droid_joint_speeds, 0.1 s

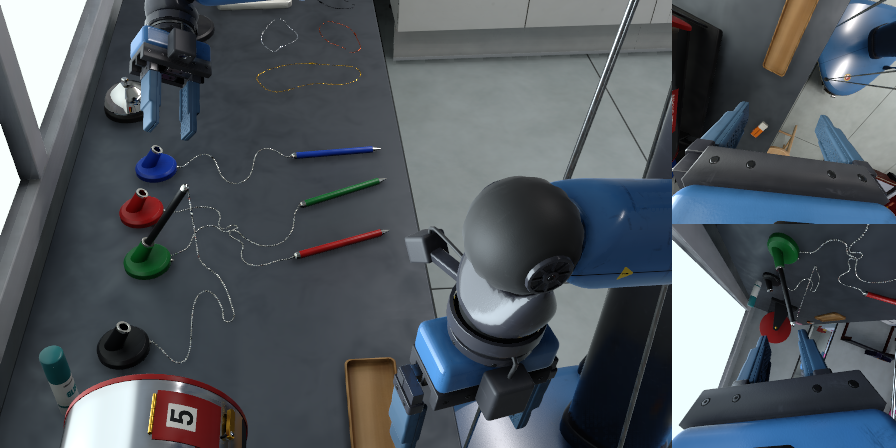R joints 77 27 45 54 -110 -155, 328 -548 168, 63 65 -43, -76 42 -49, 40. L joints -29 12 94 3 -103 90, 458 -11 185, 2 -8 -100, -87 50 -6, 94. Torso joints 819. Camera 809 165 757, -55 -49 -68, -66 75 0

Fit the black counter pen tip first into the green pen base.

done
